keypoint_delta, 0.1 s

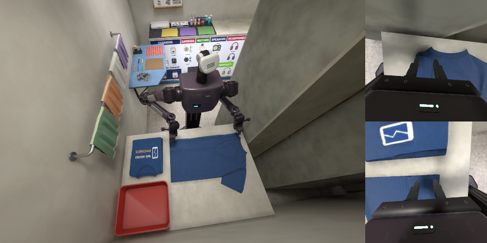R -131 1127 491, -24 96 -18, -11 15 98, 35. L 506 1126 568, 28 95 -12, 11 -15 -98, 38. Base. Camera 1212, -1 85 52, 100 2 0

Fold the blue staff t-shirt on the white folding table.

R505487476500500492498502514 L499487469500500494498500512 B500500500
